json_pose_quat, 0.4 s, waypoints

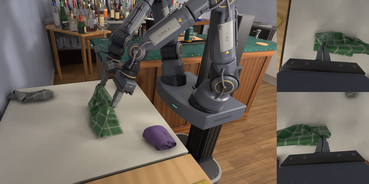R 511 -92 905, 42 2 -91, 1 -100 -1, 2. L 513 97 905, 42 -1 -91, 0 -100 1, 2. Base. Camera 685 681 1301, -37 -79 -49, -91 40 4
{"right": {"position": [0.511, -0.092, 0.905], "rotation": [0.008, -0.977, -0.003, -0.213], "gripper": 0.002}, "left": {"position": [0.513, 0.097, 0.905], "rotation": [0.007, 0.976, 0.001, 0.215], "gripper": 0.002}, "base": [0.000, 0.000, 0.000]}

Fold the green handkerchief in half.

{"right": {"position": [0.543, -0.096, 0.978], "rotation": [0.002, -0.968, -0.001, -0.251], "gripper": 0.000}, "left": {"position": [0.543, 0.103, 0.976], "rotation": [0.000, 0.967, 0.002, 0.254], "gripper": 0.001}}
